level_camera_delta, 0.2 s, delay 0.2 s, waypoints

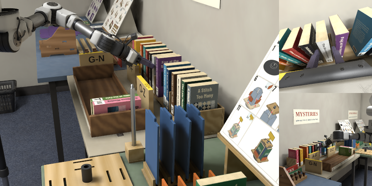R 35 492 1590, 84 50 23, 26 0 -96, 42. Base. Camera 630, -1 37 93, 100 2 0

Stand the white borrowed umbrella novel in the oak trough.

R520512505500501500495 B499501500
